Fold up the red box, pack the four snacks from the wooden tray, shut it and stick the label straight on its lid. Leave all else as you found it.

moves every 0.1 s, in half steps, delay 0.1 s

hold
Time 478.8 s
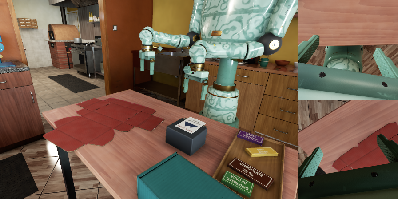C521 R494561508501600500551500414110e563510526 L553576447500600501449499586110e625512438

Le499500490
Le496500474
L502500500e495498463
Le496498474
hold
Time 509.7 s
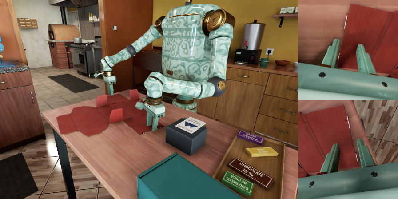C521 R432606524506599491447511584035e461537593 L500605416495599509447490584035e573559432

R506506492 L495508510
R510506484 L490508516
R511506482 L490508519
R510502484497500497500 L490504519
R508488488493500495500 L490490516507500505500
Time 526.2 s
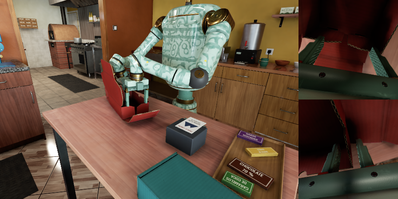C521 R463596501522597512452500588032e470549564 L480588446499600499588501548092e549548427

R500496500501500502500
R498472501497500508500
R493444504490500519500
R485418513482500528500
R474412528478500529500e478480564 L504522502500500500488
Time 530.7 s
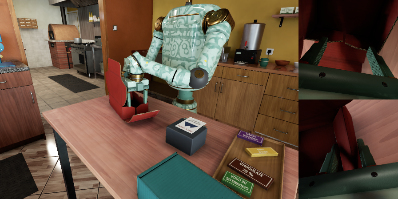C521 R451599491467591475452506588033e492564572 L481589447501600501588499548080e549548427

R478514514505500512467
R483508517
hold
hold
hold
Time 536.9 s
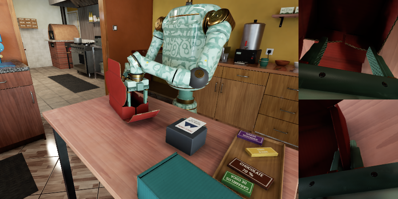C521 R449605492464591480451500587010e491563572 L481589447501600501588499548079e549548427

R493498495
R493486495
R495488494
hold
R497500500
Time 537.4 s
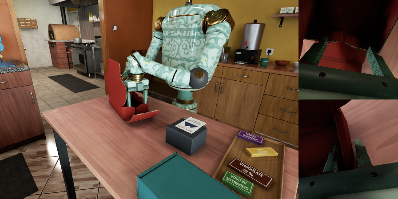C521 R449602492461589478452500588028e491563572 L481589447501600501588499548080e549548427

hold
hold
hold
R496508501503500500496
R495514504504500502472
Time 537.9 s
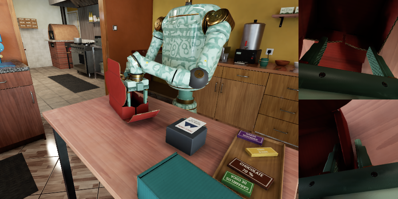C521 R449602492459588477452500588028e491563573 L481589447501600501588499548080e549548427

R495514504
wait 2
R496514501
R496520501
R496526501
R496532501
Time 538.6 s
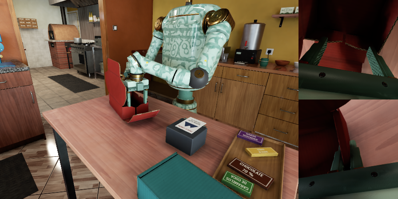C521 R448602492459588478452500588009e491563573 L481589447501600501588499548080e549548427

R496538501
R496540501
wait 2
R496544501503500500507
R496546501
hold
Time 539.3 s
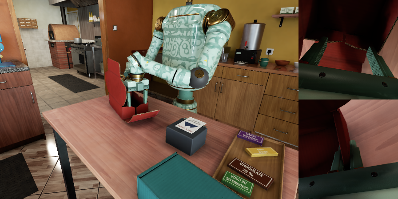C521 R448602492459588478452500587009e491563573 L481589447500600501588499548080e549548427

hold
hold
hold
R496542501503502503500
hold
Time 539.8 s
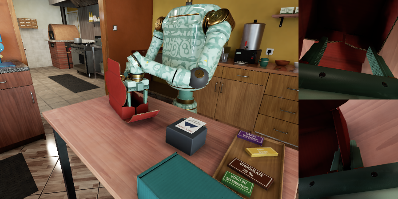C521 R448603492460589478451500587009e491563573 L481589447500600501588499548080e549548427

R496540501
hold
hold
R494544502503502503508
R495548504
R494546502
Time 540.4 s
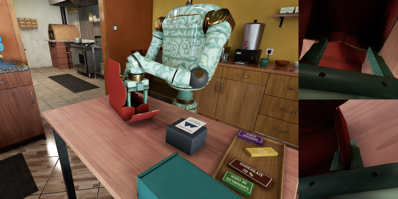C521 R449604492461589478451500587009e491563572 L481589447500600501588499548080e549548427

hold
hold
hold
hold
L500516497498500501507
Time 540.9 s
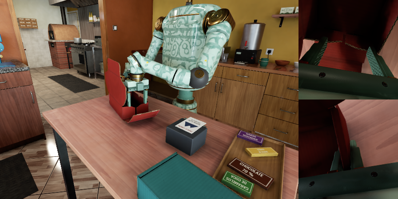C521 R449604492462590479451500587009e491563572 L481589447500600501588499548080e549548427

L500514497
R491540502498502510508
hold
hold
hold
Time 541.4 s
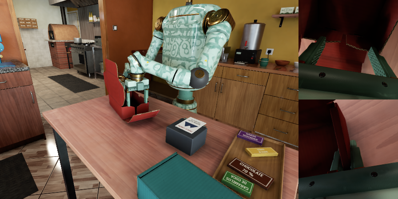C521 R449605492464591480451499587010e491563571 L481588447500600501588500548086e549548427

hold
R492520499495502512490 L500490497
R493504498493502511500e509504516 L502462493498504501460
R493500498 L513444478498520507460
L531444463496540511465e540484461
L544466449496554514500e566502470
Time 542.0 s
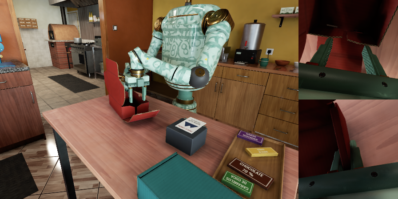C521 R449604492462590479452500587009e492564572 L482582445498600500590502543046e550545422

R496506498497500505500 L546488443496562514500e581514481
L543500439497564515500e586518487
L539500441496564517500e583516492
L531502441496564517500e574512497
L523502444496566517500e565508499
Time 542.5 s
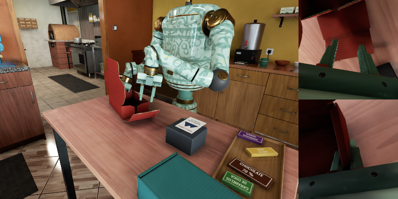C521 R449604492461590479452500588009e492563573 L493577431483599501598517491040e570548417

L517504443496566517500e555504500
L516506444494566518500e550502500
L516506444496566520500e543500500
L515512447497564518500e535500504
L512536456500558518500e526510515
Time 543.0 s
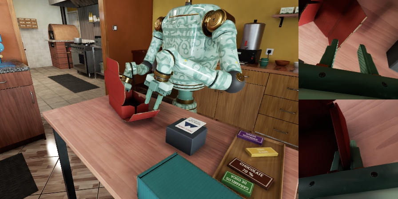C521 R449604492461590479452500588009e492563573 L499578416470595511573530439040e584549416

L508560467503548519500e516522528
L503572485506528513500e506528534
L499566498507510508500e499526533
L498542504
hold
